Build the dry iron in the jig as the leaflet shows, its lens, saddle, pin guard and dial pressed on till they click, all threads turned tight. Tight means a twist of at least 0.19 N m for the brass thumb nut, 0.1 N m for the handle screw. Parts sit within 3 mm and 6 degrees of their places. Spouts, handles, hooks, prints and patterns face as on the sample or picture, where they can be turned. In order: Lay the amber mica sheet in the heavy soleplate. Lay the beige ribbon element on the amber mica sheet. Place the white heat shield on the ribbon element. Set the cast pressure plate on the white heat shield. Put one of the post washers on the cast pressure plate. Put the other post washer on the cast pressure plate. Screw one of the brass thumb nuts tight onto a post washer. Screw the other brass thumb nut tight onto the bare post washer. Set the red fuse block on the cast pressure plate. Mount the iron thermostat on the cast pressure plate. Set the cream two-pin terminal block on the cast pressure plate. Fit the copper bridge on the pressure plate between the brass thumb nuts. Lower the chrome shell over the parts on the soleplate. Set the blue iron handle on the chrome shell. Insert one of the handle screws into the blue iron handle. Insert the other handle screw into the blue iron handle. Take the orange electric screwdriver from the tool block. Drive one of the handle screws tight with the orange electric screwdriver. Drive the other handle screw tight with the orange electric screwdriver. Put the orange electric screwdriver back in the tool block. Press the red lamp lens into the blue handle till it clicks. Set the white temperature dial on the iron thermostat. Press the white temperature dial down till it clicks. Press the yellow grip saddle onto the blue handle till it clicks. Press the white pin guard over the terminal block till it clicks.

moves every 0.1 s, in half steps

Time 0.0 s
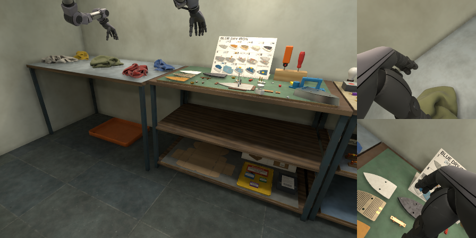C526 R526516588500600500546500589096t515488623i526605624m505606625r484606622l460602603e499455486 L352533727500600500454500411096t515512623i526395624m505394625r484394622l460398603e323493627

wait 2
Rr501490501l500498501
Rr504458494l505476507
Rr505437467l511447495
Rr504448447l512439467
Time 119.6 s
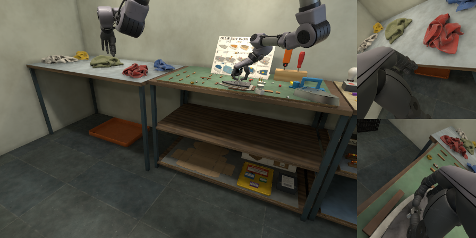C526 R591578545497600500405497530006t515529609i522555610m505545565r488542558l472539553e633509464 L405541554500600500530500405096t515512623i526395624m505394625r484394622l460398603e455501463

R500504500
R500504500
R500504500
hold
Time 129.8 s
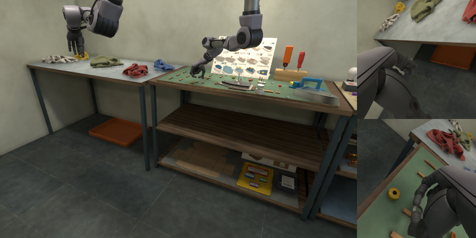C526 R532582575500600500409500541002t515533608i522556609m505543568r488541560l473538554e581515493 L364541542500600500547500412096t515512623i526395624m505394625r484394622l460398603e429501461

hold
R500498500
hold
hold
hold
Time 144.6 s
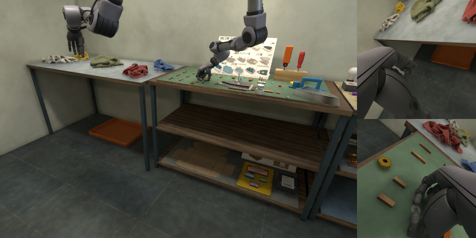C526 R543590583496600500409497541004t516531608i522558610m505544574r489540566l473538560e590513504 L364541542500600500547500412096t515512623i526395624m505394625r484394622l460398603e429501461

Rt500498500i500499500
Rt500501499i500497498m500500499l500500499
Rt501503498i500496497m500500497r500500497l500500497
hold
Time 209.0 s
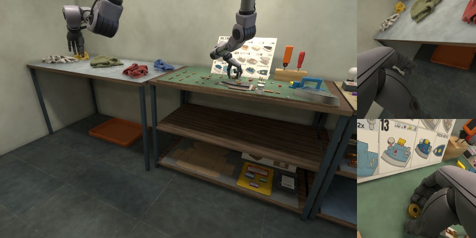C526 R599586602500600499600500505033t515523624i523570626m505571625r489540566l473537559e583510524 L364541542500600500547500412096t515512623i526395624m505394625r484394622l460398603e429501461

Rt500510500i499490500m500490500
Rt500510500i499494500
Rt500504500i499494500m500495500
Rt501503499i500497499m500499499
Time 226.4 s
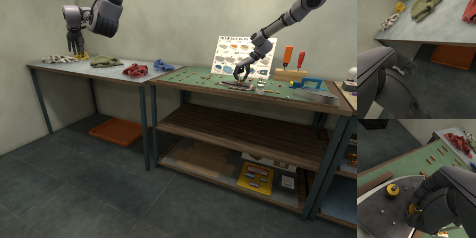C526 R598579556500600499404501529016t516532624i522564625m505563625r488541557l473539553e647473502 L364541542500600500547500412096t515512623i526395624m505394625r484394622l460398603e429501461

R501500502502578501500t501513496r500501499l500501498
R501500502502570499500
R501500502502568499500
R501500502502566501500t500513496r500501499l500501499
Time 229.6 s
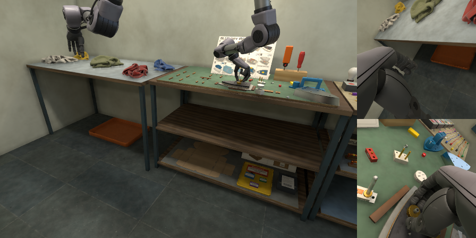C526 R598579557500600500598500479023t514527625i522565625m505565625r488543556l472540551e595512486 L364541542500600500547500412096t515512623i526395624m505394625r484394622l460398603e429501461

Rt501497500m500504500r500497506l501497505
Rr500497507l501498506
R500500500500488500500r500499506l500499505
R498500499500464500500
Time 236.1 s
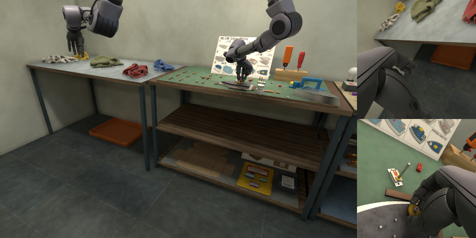C526 R598579556500600501582500557017t515531624i522564625m505562625r488543556l472540550e606503467 L364541542500600500547500412096t515512623i526395624m505394625r484394622l460398603e429501461

R503500503498606499500
R503500503498604499500
R501500502498590499500
R503500503498572499500
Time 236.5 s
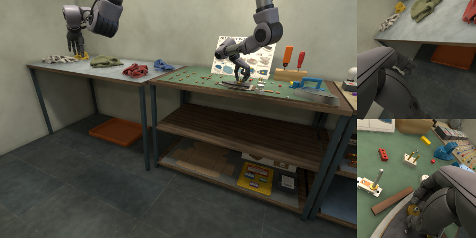C526 R598579557500600501600501492017t514531624i522564625m505562625r488543556l472540550e596511481 L364541542500600500547500412096t515512623i526395624m505394625r484394622l460398603e429501461

R503500503498542499500
hold
R504500501498502499500
Rt503511497i500495499m500496499
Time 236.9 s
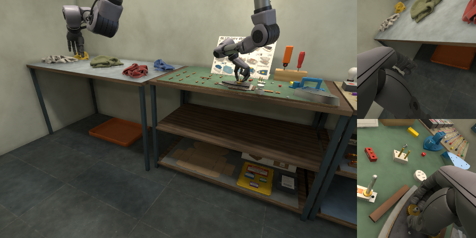C526 R598579557500600500598500479017t514531624i522564625m505562625r488543556l472540550e595512485 L364541542500600500547500412096t515512623i526395624m505394625r484394622l460398603e429501461

Rt503513497i500494499
Rt502511497i500495499
Rt500504499i500498499m500499499
Rt499500500i500501500m500501500
hold
Rt500500499i500501500m500501500
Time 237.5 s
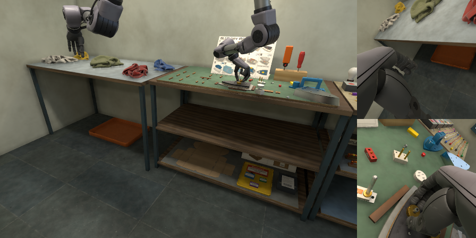C526 R598579557500600500598500479020t513528625i522564625m505563625r488543556l472540550e595512486 L364541542500600500547500412096t515512623i526395624m505394625r484394622l460398603e429501461

Rt501500500i500502500m500502500
Rt501498500i500503500m500503500
R500500500t501497500i500503500m500504500
Ri500501500
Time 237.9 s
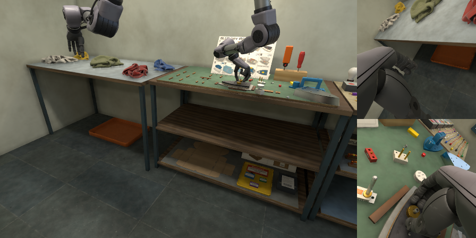C526 R598579557500600500598500479026t514526624i522567625m505567625r488543556l472540550e595512486 L364541542500600500547500412096t515512623i526395624m505394625r484394622l460398603e429501461

hold
R500500500500498500500i500501500m500502500r500498504l500499504
R498500501500476500500r500497506l501497505
R498500499500450500500i500502500r500497507l501498506
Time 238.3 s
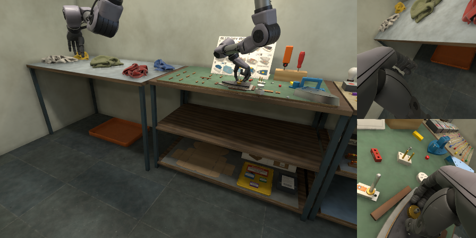C526 R598579557500600500600500491028t514525624i522568625m505569625r489541561l473538554e595512484 L364541542500600500547500412096t515512623i526395624m505394625r484394622l460398603e429501461

R499502498500424500500r500499506l500499505
R499502498502406501500l500500504
R501500498502396501500
R501498496502392501500r500500501
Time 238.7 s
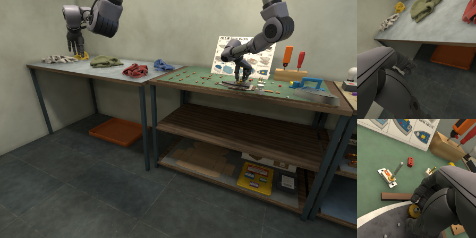C526 R598579557500600500588500547029t514525624i522569625m505569625r489540565l473538559e601506471 L364541542500600500547500412096t515512623i526395624m505394625r484394622l460398603e429501461

R501498498500392500500
R501498498499390502500
R502500499501390502500
R502498499501394502500
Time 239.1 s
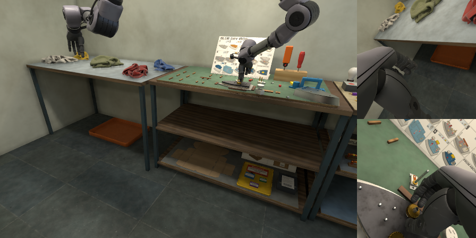C526 R598579556501600500520500598029t514525624i522569625m505569625r489540566l473538559e619494466 L364541542500600500547500412096t515512623i526395624m505394625r484394622l460398603e429501461

R502500499501402502500
R500498500501410502500
R502498501499418502500
R502498501499424502500
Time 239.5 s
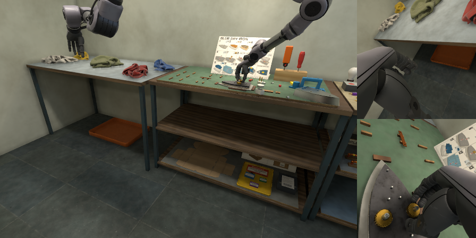C526 R598579556500600500457500590029t514525624i522569625m505569625r489540566l473538559e634485473 L364541542500600500547500412096t515512623i526395624m505394625r484394622l460398603e429501461

R503500503499430502500
R502500501500434500500
R500500500500434500500
R500500500498434499500
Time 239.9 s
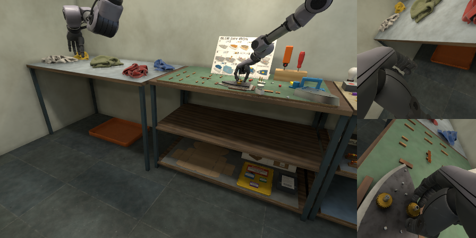C526 R599579556500600501421500561029t514525624i522569625m505569625r489540566l473538559e643477486 L364541542500600500547500412096t515512623i526395624m505394625r484394622l460398603e429501461

R502500501498430499500
R502498501498420499500
R499498502498408501500
R498498501498398501500
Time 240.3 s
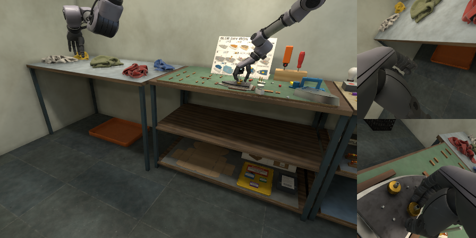C526 R599579556500600501400500506029t514525624i522569625m505569625r489540566l473538559e646473503 L364541542500600500547500412096t515512623i526395624m505394625r484394622l460398603e429501461

R498498501498392501500
R500500500498390499500
R499500502498392499500
R500500500497406497500
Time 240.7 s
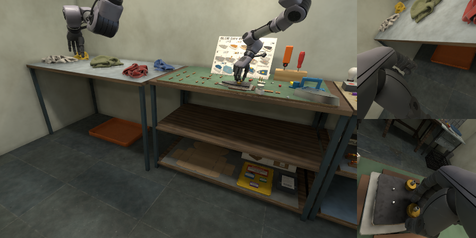C526 R599579557499600501424500435029t514525624i522569625m505569625r489540566l473538559e636486509 L364541542500600500547500412096t515512623i526395624m505394625r484394622l460398603e429501461

R500500500497422497500
R501500498499450498500
R500500500499476498500
hold
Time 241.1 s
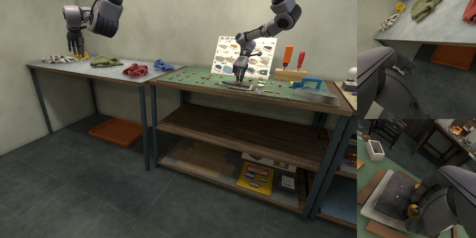C526 R599579557499600500447500415029t514525624i522569625m505569625r489540566l473538559e628494511 L364541542500600500547500412096t515512623i526395624m505394625r484394622l460398603e429501461

hold
Rt501503500i500497500m500496500
Rt501507500i499493500m500493500
Rt500504500i499491500m500495500
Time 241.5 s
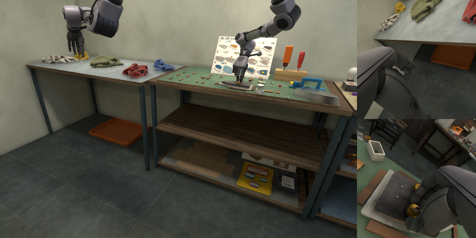C526 R599579557500600500447500415021t515529624i522565625m505565625r489540566l473538559e627494511 L364541542500600500547500412096t515512623i526395624m505394625r484394622l460398603e429501461

Rt500504500i500496500m500495500
Rt500501500i500499500m500499500
Rt501506499i500498499m500497499r500500499l500500499
Rt501512497i500495498m500495498r500500497l500500497
R500500500500502500500t501510497
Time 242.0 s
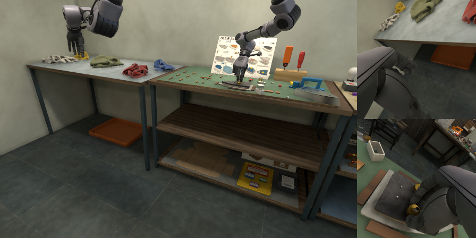C526 R599579557500600500447500415018t515531624i522564625m505563625r489540564l473538557e627494511 L364541542500600500547500412096t515512623i526395624m505394625r484394622l460398603e429501461

R500500500500520500500t501508498m500496498r500500497
R500500500500544500500r500500497l500500498
R502500501500572500500l500500498
R500500500500594500500t501509497m500496498r500500497l500500498
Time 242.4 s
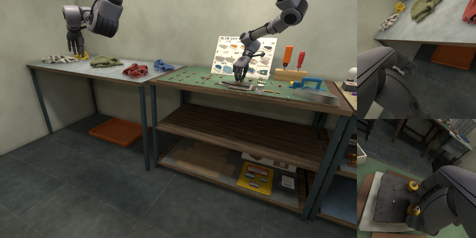C526 R599579556501600500419500441018t515531624i522564625m505563625r489540561l473538555e633489510 L364541542500600500547500412096t515512623i526395624m505394625r484394622l460398603e429501461

R500500500502606501500t501510497i500494499m500495498r500501497l500501498
R500500500502606501500t502512497m500494498l500501498
R500500500502604501500i499493498r500501498l500501498
R502502501502604501500r500501498l500501498
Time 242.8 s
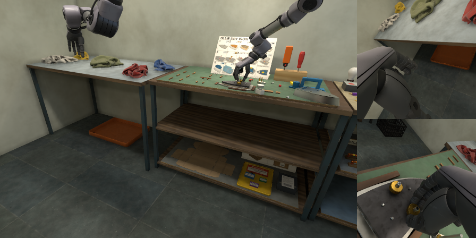C526 R598579556501600499401501513017t516531624i522565625m505563625r488541557l473539552e645475504 L364541542500600500547500412096t515512623i526395624m505394625r484394622l460398603e429501461

R502502501502594501500
R500500500502580501500t500511497r500501499l500501499
R500500500502570501500
R500500500502566501500
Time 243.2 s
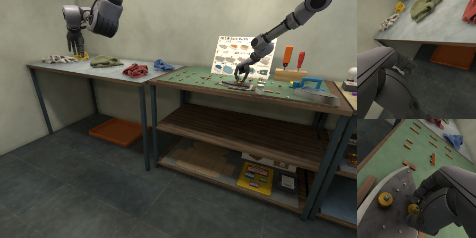C526 R598579556500600499420501560017t516531624i522565625m505563625r488542556l472540551e645476490 L364541542500600500547500412096t515512623i526395624m505394625r484394622l460398603e429501461

R499500502502566499500
R499500502502568499500t500509497i499493498m500495498r500501500
R499500502502568499500t500507498i500494499m500496499
R499500502502574501500t501509497m500496498
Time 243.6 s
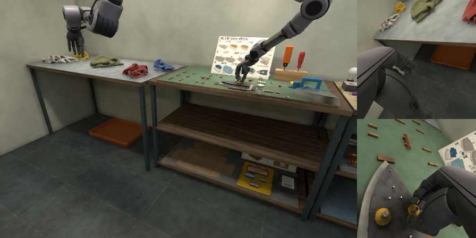C526 R598579556500600499463501593018t515531624i522564625m505563625r488543556l472540551e635484474 L364541542500600500547500412096t515512623i526395624m505394625r484394622l460398603e429501461

R501500502502580501500t501508498i500496499m500497499
R501500502502588499500i500495499
R501500502501598498500t501510497i500494498m500496498
R499500504500604500500t501509498i500495499m500497499
